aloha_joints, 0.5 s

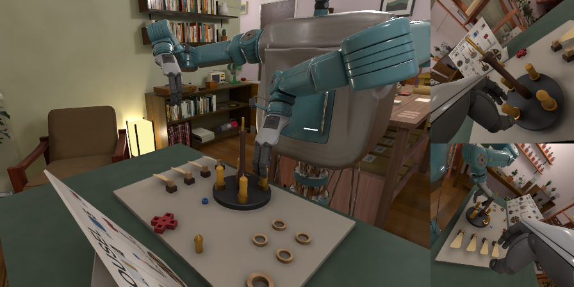R joints 59 73 -36 120 103 -75 -22, 407 -268 230, 0 0 -100, 42 91 0, 35, tips 15 22 124, 21 72 125, 4 72 125. L joints 96 8 -111 128 55 -105 144, 354 40 86, 0 0 -100, -93 -38 0, 35, tips 15 -22 124, 24 -72 125, 6 -72 125. Torso joints 300. Base. Camera 842 392 382, -63 -69 -36, -74 68 -2
[1.683, 0.134, -1.931, 2.229, 0.958, -1.833, 2.522, 0.37, 0.015, -0.022, 0.124, 0.024, -0.072, 0.125, 0.006, -0.072, 0.125, 1.028, 1.275, -0.625, 2.103, 1.801, -1.313, -0.389, 0.37, 0.015, 0.022, 0.124, 0.021, 0.072, 0.125, 0.004, 0.072, 0.125, 0.300, 0.000, 0.000, 0.000]

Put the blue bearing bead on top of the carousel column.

[1.825, 0.237, -1.829, 2.319, 1.017, -1.757, 2.295, 0.38, 0.015, -0.021, 0.124, 0.024, -0.072, 0.125, 0.006, -0.072, 0.125, 1.028, 1.274, -0.626, 2.102, 1.799, -1.314, -0.388, 0.37, 0.015, 0.021, 0.125, 0.021, 0.071, 0.126, 0.004, 0.072, 0.125, 0.300, 0.000, 0.000, 0.000]
